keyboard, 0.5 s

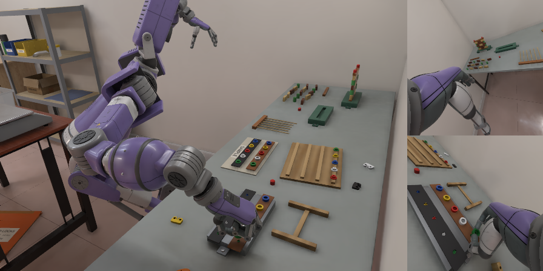R 48 506 513, 0 100 0, 99 0 -12, 6, tips 18 32 107, 18 61 108, 7 44 67, -10 42 60. L -15 232 1539, 0 100 0, -99 0 -13, 96, tips 15 12 123, 21 -106 124, 4 -106 125, -13 -107 122. Camera 541, -3 43 90, 100 6 0

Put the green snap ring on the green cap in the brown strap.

R> f13 x4
